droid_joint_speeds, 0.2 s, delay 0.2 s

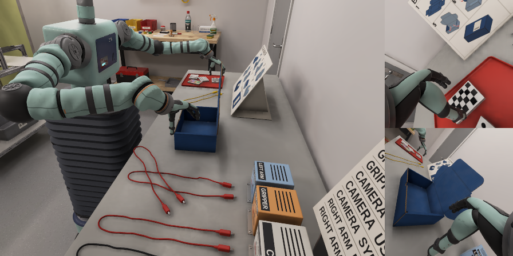R joints 22 82 -17 109 118 -49 -16, 477 -316 151, 18 19 -97, 67 69 26, 81, tips 13 -11 103, 17 89 104, 4 90 105. L joints 29 61 -7 67 83 -67 12, 552 552 56, 2 0 -100, -100 -6 -2, 63, tips 13 -1 105, 18 -77 105, 3 -77 105. Torso joints 270. Base. Camera 588 -986 532, -11 86 -50, 99 13 1

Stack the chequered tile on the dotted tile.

[0.00, 0.00, 0.00, 0.00, 0.00, 0.00, 0.00, 0.00, 0.000, 0.000, 0.000, 0.000, 0.000, 0.000, 0.000, 0.000, 0.000, -0.02, -0.11, -0.02, -0.12, -0.09, 0.15, -0.13, 0.21, 0.000, 0.000, 0.000, 0.000, 0.000, 0.000, 0.000, 0.000, 0.000, 0.000, 0.000, 0.000, 0.00]
